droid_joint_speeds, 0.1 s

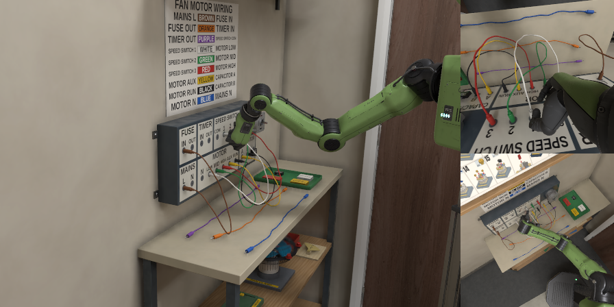R joints 35 39 86 -103 -104, 523 -579 284, 8 -96 -28, 23 29 -93, 9, tips 18 30 106, 18 64 107, 7 44 74, -10 40 66. Torso joints 816. Base. Camera 1150 919 647, -37 -89 -25, -93 38 2

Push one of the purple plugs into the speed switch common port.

[-0.30, 0.08, 0.74, -0.37, 0.41, 0.88, 0.000, 0.000, 0.000, 0.000, 0.000, 0.000, 0.000, 0.000, 0.000, 0.000, 0.000, 0.000, 0.000, 0.000, 0.000, 0.00]
